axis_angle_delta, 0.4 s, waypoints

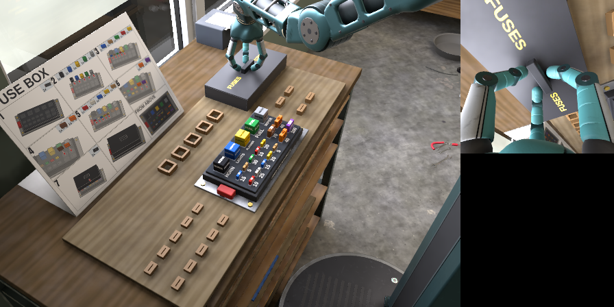R 517 -360 70, 0 0 -100, -35 94 0, 34, tips 0 -25 153, 22 13 152, -22 13 152. Base. Camera 192 638 756, 25 -66 -71, -94 -35 -1

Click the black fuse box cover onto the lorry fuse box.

position: 0.0 0.0 -0.1; rotation: 0.89 0.45 -0.04 0.1; gripper: 2.3; thumb: 0.0 0.7 0.0; index: -0.4 -0.2 0.1; middle: 0.4 -0.3 0.0
base: 0.0 0.0 0.0
